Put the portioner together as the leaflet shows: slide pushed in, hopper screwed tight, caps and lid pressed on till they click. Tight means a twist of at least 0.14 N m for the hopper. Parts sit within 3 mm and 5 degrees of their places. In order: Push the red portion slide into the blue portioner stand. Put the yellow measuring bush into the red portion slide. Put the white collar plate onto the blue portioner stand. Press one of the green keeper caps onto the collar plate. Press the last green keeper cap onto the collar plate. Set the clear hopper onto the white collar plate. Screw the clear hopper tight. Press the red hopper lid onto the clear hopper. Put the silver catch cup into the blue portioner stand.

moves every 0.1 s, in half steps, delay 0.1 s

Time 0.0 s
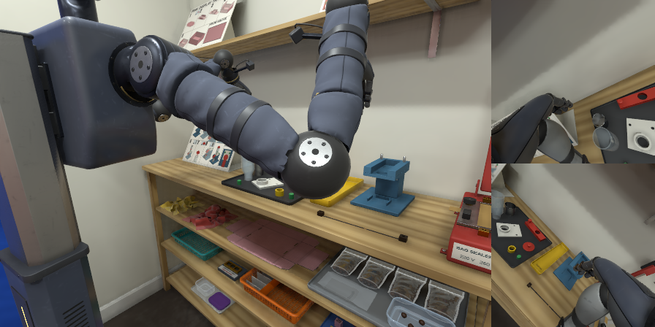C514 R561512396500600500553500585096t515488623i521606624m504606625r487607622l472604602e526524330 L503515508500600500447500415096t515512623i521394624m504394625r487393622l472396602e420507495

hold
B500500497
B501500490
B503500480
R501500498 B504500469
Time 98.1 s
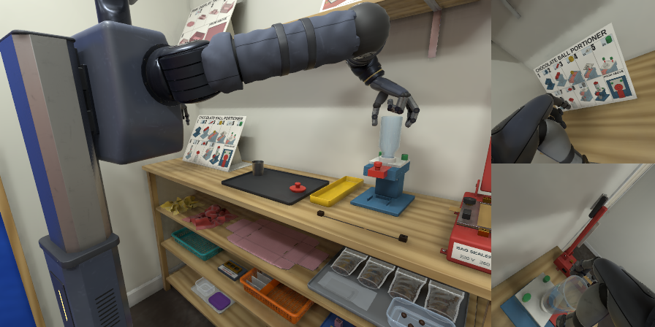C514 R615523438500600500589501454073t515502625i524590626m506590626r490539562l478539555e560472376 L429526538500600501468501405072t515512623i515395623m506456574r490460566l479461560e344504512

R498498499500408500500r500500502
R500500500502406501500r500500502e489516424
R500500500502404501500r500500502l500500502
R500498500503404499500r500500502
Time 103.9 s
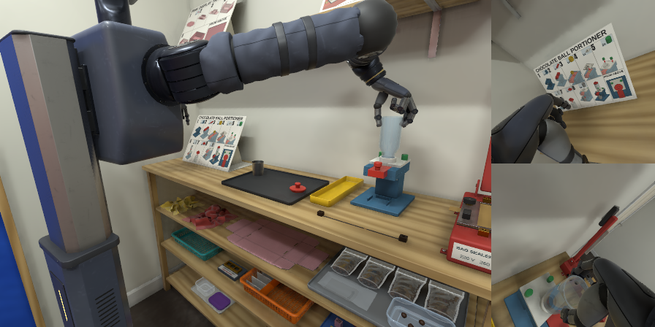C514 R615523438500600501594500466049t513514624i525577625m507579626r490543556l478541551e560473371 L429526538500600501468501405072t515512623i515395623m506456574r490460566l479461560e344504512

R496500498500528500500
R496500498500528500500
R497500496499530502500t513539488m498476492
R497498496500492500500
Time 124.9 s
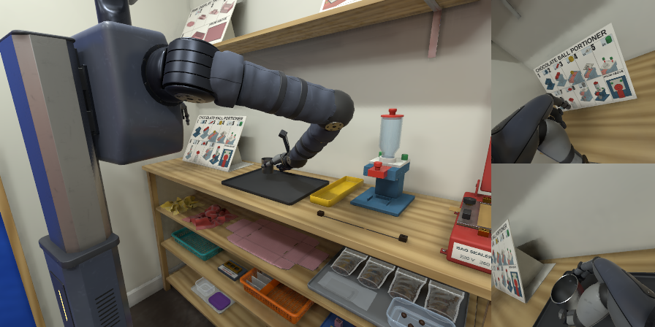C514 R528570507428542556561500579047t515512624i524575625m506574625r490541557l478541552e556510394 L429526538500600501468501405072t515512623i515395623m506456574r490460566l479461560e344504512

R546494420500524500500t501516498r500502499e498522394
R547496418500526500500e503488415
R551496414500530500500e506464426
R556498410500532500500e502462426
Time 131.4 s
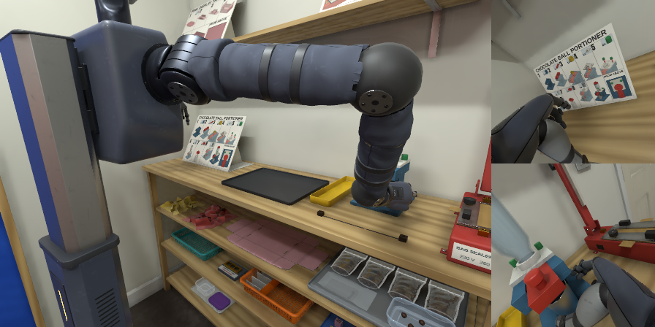C514 R606572420517542589598500481073t515502624i524590625m506590625r490540566l479539560e550497337 L429526538500600501468501405072t515512623i515395623m506456574r490460566l479461560e344504512

R486462438
R491464454
R495470468
R496480482
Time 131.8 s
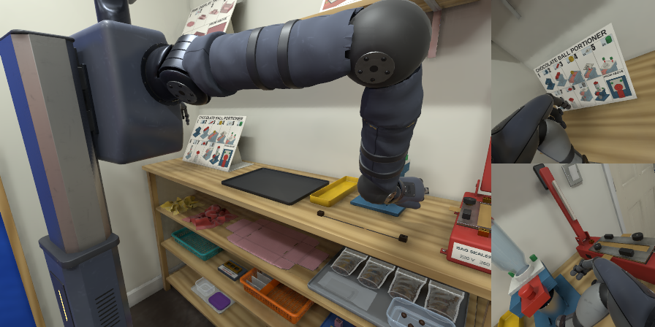C514 R604564408517542589598499481073t515502624i524590625m506590625r490540566l479539560e544487327 L429526538500600501468501405072t515512623i515395623m506456574r490460566l479461560e344504512

hold
hold
hold
hold
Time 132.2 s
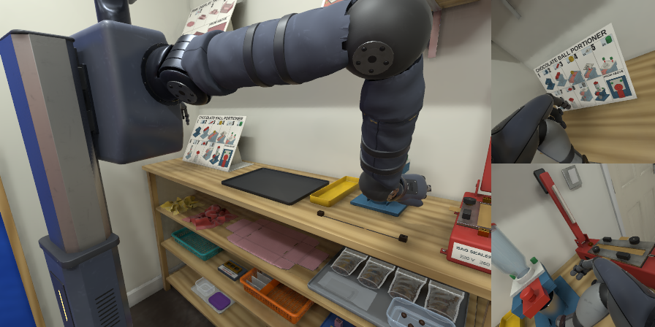C514 R603563406517542589598500481073t515502624i524590625m506590625r490540566l479539560e543485325 L429526538500600501468501405072t515512623i515395623m506456574r490460566l479461560e344504512

hold
hold
hold
hold
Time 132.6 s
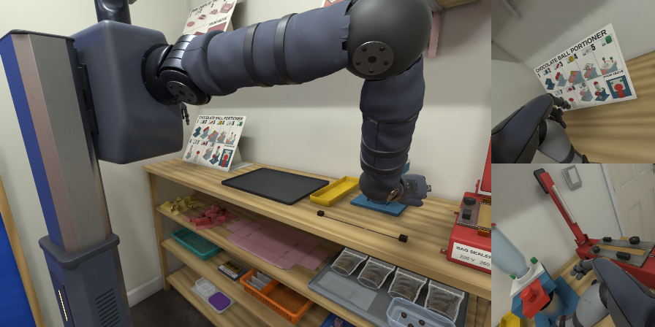C514 R603562406517542589598500481073t515502624i524590625m506590625r490540566l479539560e543485325 L429526538500600501468501405072t515512623i515395623m506456574r490460566l479461560e344504512

hold
hold
hold
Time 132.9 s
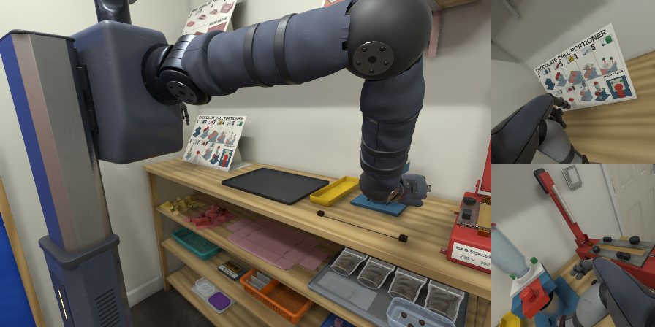C514 R603563406517542589598500481073t515502624i524590625m506590625r490540566l479539560e543485325 L429526538500600501468501405072t515512623i515395623m506456574r490460566l479461560e344504512

hold
hold
hold
hold
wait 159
done
